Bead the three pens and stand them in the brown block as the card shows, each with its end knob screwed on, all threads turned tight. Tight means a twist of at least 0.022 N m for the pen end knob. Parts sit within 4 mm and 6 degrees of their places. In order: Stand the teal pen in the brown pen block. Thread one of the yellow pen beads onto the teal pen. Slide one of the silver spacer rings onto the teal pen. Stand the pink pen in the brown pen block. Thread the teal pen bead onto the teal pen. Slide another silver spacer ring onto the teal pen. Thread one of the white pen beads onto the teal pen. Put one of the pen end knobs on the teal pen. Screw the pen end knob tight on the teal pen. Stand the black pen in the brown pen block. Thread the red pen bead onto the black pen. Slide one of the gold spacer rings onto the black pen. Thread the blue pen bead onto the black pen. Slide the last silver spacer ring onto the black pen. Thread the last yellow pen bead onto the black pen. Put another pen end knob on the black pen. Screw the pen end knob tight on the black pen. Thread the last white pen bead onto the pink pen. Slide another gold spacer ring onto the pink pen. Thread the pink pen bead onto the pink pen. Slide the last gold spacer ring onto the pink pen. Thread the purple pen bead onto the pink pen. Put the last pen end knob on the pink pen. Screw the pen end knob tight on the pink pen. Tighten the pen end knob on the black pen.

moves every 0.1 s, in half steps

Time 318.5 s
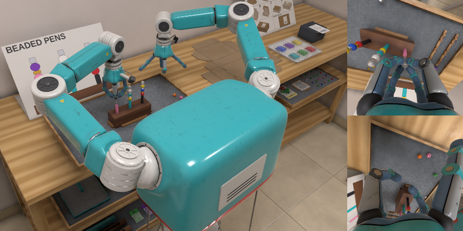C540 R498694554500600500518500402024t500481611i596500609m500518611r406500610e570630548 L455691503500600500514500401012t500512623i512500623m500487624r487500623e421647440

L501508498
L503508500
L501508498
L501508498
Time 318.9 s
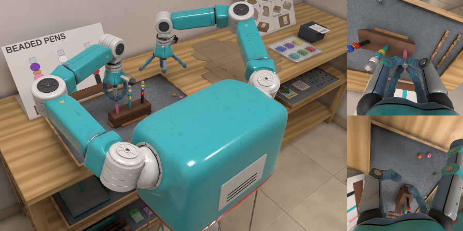C540 R498694554500600500518500402024t500481611i596500609m500518611r406500610e570630548 L455694503500600500514500401012t500512623i512500623m500487624r487500623e421648440

L501508498
L501508498
L501508498
L501508498i494501497r505501497
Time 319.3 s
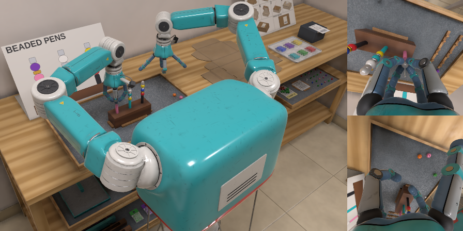C540 R498694554500600500518500402024t500481611i596500609m500518611r406500610e570630548 L455696503499600500514500401012t500512623i512500623m500487624r487500623e421650440

L501508498
L501508498
L501508498
L501508498
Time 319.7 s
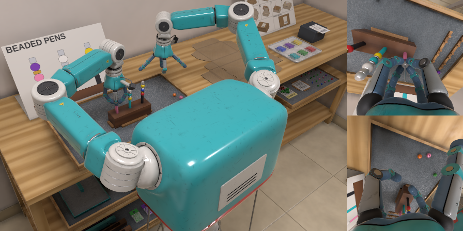C540 R498694554500600500518500402024t500481611i596500609m500518611r406500610e570630548 L455699503500600500514500401012t500512623i512500623m500487624r487500623e421651440

L501506498
L501502498
hold
hold
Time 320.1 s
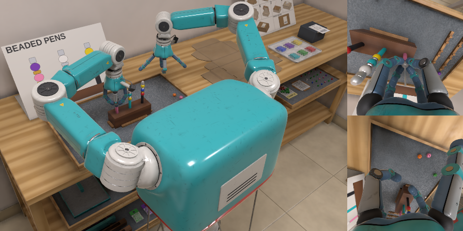C540 R498694554500600500518500402024t500481611i596500609m500518611r406500610e570630548 L455700503500600500514500401012t500512623i512500623m500487624r487500623e420652440

R500496500500508500500 Lt500498499i497500498m500503498r503500499
R497494500502518501500 L501494498t500499500i499500500m500501500r501500500
R495498504503528500500 Lt500501500i501500500m500499500r499500500
R492502507503534500500 L501492498t500503500i503500500m500497500r497500500
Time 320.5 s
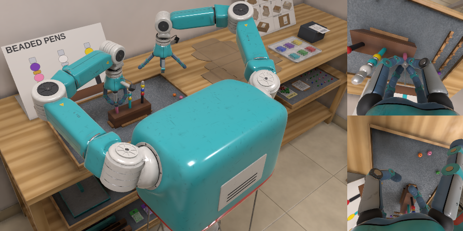C540 R497694554500600501506501400024t500481611i596500609m500518611r406500610e569630548 L455699503500600500514500401013t500513624i513500624m500486624r487500623e420651440

R492504507504538501500 L501490498t500504500i504500500m500496500r496500500
R492506507503538502500 L501482498t500506500i505500500m500495500r494500500
R492506504503538502500e488496496 L501454498m500496500r497500500
R494506505503538500500e486494495 L498430499500498500500r498500500
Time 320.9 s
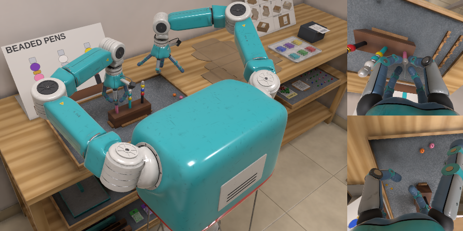C540 R496696556500600502481502402024t500481611i596500609m500518611r406500610e567630547 L455697503499600500514500401022t500517624i517500623m500483624r482500623e421649440

R494504505503536500500 L492424497500492500500
R494506505503536502500 L482432494500484500500t500500499
R492508507503538502500 L467454490500476500500
R491506506503538500500 L456476485500468500500
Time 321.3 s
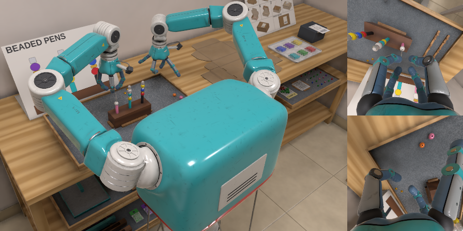C540 R494698558500600504450504413024t500481611i596500609m500518611r406500610e565630547 L451681502500600500525500403025t500519623i518500624m500481624r482500623e420642438

R492506504503536500500 L452496484500464500500
R494506505504536501500e486496495 L455508483500464500500
R494506505504538501500e485496494 L456516485500464500500
R492506504503538502500e485502496 L456522485500464500500
